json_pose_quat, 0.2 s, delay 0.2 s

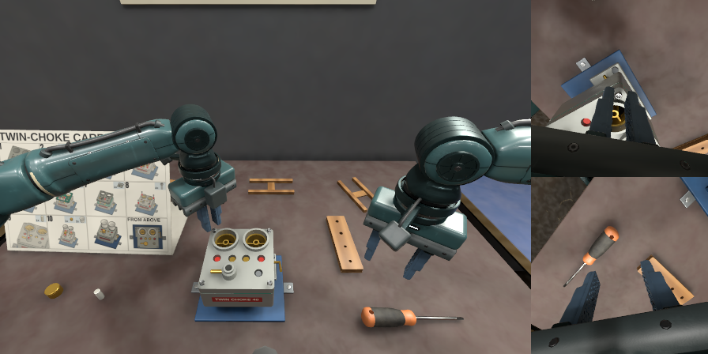R 347 -203 173, 0 1 -100, 55 83 1, 50. L 455 111 149, 2 1 -100, 72 -70 1, 15. Base. Head 0 37. Camera 116 0 519, 80 0 -60, 0 -100 0
{"right": {"position": [0.347, -0.203, 0.173], "rotation": [0.001, 0.290, 0.957, 0.005], "gripper": 0.050}, "left": {"position": [0.455, 0.111, 0.149], "rotation": [0.000, -0.921, -0.390, -0.011], "gripper": 0.015}, "base": [0.000, 0.000, 0.000], "head": [-0.002, 0.646]}

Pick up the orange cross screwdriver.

{"right": {"position": [0.337, -0.240, 0.117], "rotation": [0.001, 0.534, 0.846, 0.007]}, "left": {"position": [0.449, 0.099, 0.171], "rotation": [0.010, -0.984, -0.143, -0.103], "gripper": 0.045}}
